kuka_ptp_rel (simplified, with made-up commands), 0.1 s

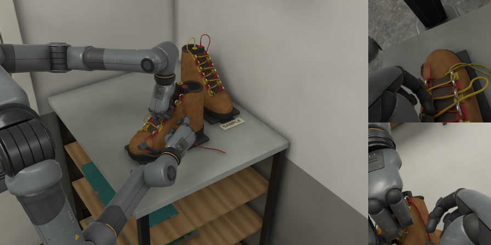R joints -1 20 -29 100 -7 5 76, 583 -49 130, 44 84 -31, 82 -24 52, 3, tips 17 32 108, 25 61 109, 6 44 75, -13 40 66. L joints 65 26 -55 87 74 -98 -96, 589 8 147, 51 11 -85, 81 29 52, 0, tips 17 -38 107, 24 -52 109, 6 -45 63, -13 -42 57. Torso joints 664. Base. Camera -100 -944 951, 51 64 -58, 78 -62 0

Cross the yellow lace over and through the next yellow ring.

R: PTP_REL {A1 1.00, A2 -1.78, A3 -0.61, A4 0.14, A5 -0.72, A6 -2.14, A7 -0.74}
R: GRIP(3.1)
L: PTP_REL {A1 -0.05, A2 0.09, A3 0.04, A4 0.06, A5 0.02, A6 0.01, A7 -0.06}
